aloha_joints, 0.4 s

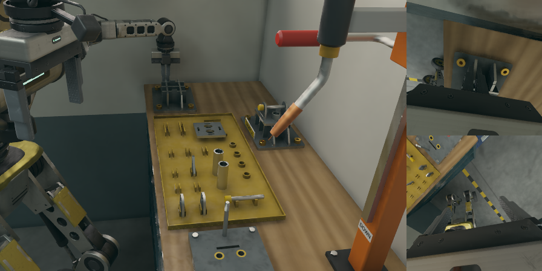R joints -11 140 39 97 142 -99 34, 350 -257 396, 0 0 -100, 0 -100 0, 110. L joints 108 114 -107 71 83 -88 72, 155 708 56, 0 0 -100, 92 40 0, 5. Torso joints 342. Base. Camera 683 -681 653, -22 84 -50, 96 27 4
[1.888, 1.985, -1.860, 1.234, 1.453, -1.536, 1.256, 0.05, -0.191, 2.435, 0.682, 1.696, 2.471, -1.730, 0.600, 1.00, 0.342, 0.000, 0.000, 0.000]

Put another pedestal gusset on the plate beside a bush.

[1.887, 1.992, -1.871, 1.251, 1.454, -1.526, 1.266, 0.00, -0.191, 2.435, 0.682, 1.696, 2.471, -1.730, 0.600, 1.00, 0.342, 0.000, 0.000, 0.000]
